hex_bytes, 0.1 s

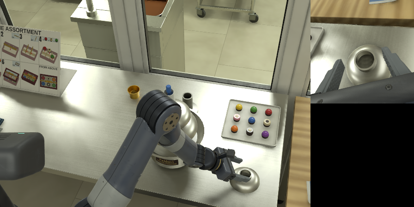R 222 1226 819, 78 62 13, 16 0 -99, 71. Base. Camera 1298, -5 72 69, 100 7 0

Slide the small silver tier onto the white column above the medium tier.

7D58028698008008007AF800800800
